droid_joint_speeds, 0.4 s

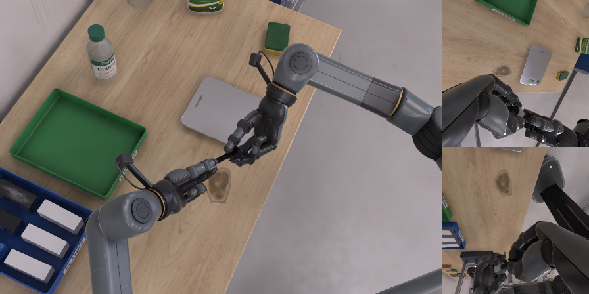R joints 81 22 -57 60 -51 85 -43, 489 204 268, -33 94 -6, -40 -20 -90, 7, tips 17 37 122, 25 61 124, 6 61 124, -14 43 57. L joints -15 85 21 107 -46 68 -79, 472 259 269, 22 -97 1, -22 -4 97, 12, tips 17 -34 123, 25 -64 125, 6 -61 123, -14 -43 56. Torso joints 655. Camera 88 456 1223, 39 -22 -89, -35 -93 8

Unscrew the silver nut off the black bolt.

[-0.12, 0.61, -0.02, 1.20, -1.13, -1.27, -0.55, 1.00, 0.000, 0.000, 0.000, 0.000, 0.000, 0.000, 0.000, 0.000, 0.000, 0.000, 0.000, 0.000, 0.23, 0.41, -0.43, -0.21, 0.49, 0.25, 0.28, 1.00, -0.002, 0.017, 0.009, 0.000, -0.008, 0.003, 0.000, -0.007, 0.005, 0.000, 0.000, 0.000, -0.002]
